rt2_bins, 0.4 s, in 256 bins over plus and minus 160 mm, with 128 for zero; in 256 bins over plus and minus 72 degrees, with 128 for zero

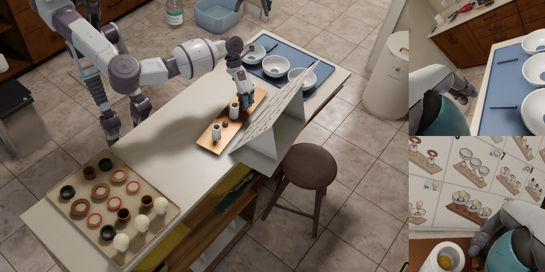R 711 291 42, -1 0 -100, 96 -28 0, 20, tips 21 38 152, 34 78 154, 9 79 153. L 382 613 193, 1 0 -100, -70 -71 0, 119, tips 22 14 152, 34 -130 153, 9 -130 155. Camera 1557 -551 1267, -50 38 -78, 60 80 0

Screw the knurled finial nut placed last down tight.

0 127 126 128 129 128 203 216 128 129 128 128 128 128 129 128 128 128 128 128 128 128 128 0 128 128 128 128 128 128 128 128 128
